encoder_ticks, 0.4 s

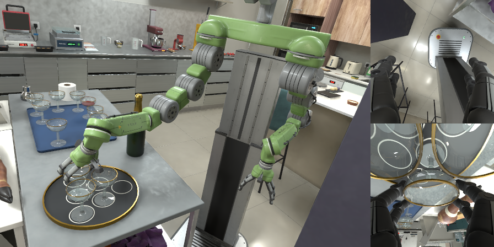R joints 9 40 15 41 114 112 135, 642 -411 131, -2 -50 -87, 100 -4 0, 82, tips 19 -51 147, 18 47 146, -18 46 146, -18 -50 146. L joints -11 -58 9 133 149 101 -110, 133 187 5, 0 0 -100, 0 -100 0, 126, tips 18 74 147, 18 -74 147, -18 -74 147, -18 74 147. Torso joints 827. Base. Camera 1168 265 744, -82 -40 -42, -49 86 14
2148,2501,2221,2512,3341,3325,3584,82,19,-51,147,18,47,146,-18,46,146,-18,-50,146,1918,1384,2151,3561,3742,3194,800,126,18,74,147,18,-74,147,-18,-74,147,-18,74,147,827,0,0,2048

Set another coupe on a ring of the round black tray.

2149,2506,2208,2508,3351,3307,3598,85,19,-53,147,18,49,146,-18,48,146,-18,-52,146,1918,1385,2151,3561,3741,3195,800,126,18,74,147,18,-74,147,-18,-74,147,-18,74,147,827,0,0,2048
